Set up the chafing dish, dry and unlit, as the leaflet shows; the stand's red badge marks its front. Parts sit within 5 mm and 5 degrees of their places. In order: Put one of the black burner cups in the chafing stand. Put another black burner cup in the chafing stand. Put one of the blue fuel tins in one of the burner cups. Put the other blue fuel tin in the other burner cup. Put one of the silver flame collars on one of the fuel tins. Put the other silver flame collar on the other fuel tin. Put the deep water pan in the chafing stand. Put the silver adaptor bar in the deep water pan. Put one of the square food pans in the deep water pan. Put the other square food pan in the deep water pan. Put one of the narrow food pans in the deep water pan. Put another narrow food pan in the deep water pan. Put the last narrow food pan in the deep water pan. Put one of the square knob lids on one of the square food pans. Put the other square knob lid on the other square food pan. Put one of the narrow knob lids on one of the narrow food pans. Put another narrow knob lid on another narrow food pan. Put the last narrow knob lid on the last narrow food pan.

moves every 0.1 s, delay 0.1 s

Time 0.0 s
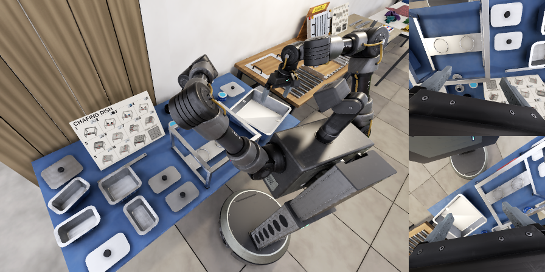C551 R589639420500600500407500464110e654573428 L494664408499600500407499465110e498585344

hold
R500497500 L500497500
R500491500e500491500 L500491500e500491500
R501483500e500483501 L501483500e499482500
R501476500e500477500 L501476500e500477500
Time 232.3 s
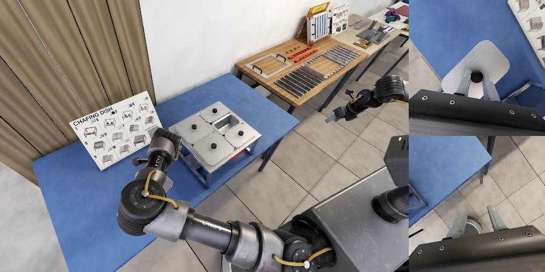C551 R681673424492595529597500525048e743605384 L458697349469595505517500599027e471613290

L546475548500531500500e516481529
L547476548500531500500e518480529
L549478548500533500500
L550481547500533499500
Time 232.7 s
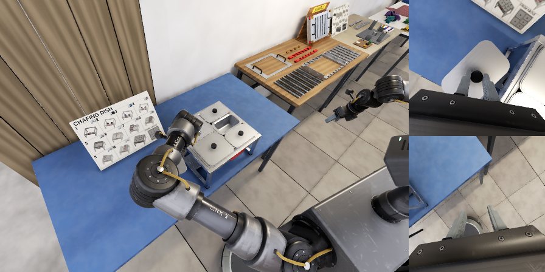C551 R681673424492595529597500525048e743605384 L477687370474595518559501581027e478605303

L552484546500533499500
L554487545500533500500
L556493544501533500500e526493533
L557497543501533500500
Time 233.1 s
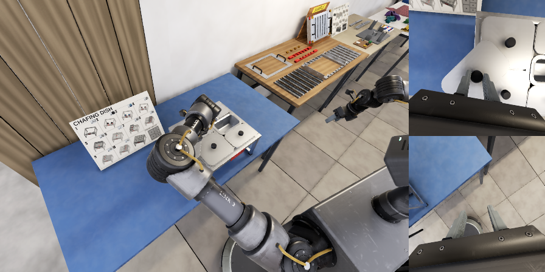C551 R681673424492595529597500525048e743605384 L498680389486595527589501545027e486601316

L559499542500533499500
L558500540500533499500
L555503537501531500500
L551505533501528500500
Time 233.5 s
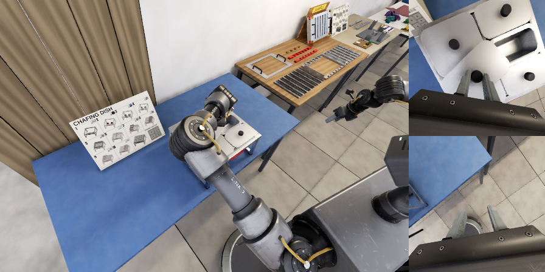C551 R681673424492595529597500525048e743605384 L522680407500595530600500499027e499600331

L540506524500521500500
L526505515500514500500
L512503506501507500500
L503501501
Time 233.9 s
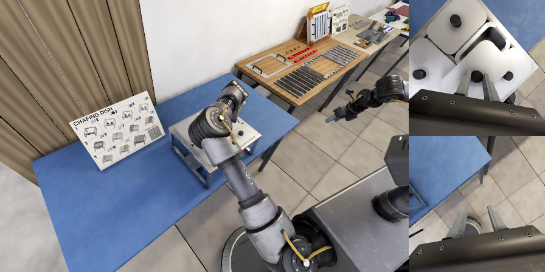C551 R681674424492595529597500525048e743605384 L539682418509595528595500467027e511603341

hold
hold
hold
hold
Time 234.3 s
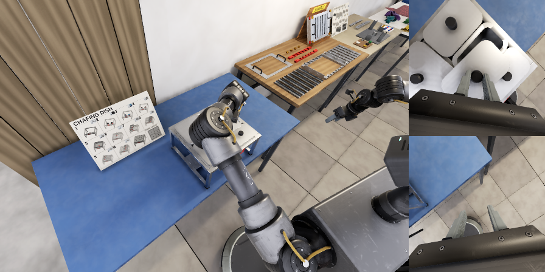C551 R681673424492595529597500525048e743605384 L540682418510595529594500465027e511603341

L504501511500499500500
L508503523500498499500
L512509532500497500500
L514515534500496500500
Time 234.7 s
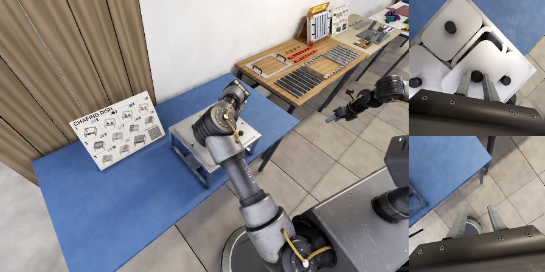C551 R681673424492595529597500525048e743605384 L541683423511595529594500467027e515605345

L510519524
L504519512
L500516503
L499512499
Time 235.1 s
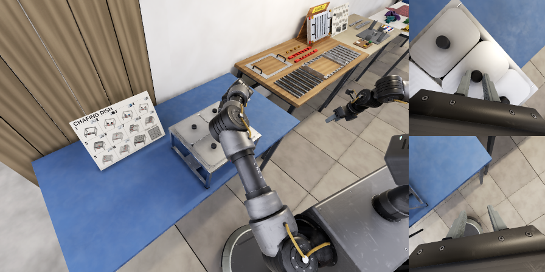C551 R681674424492595529597500525048e743605384 L546690433510595529595499470026e526612352

hold
L499506499
hold
hold
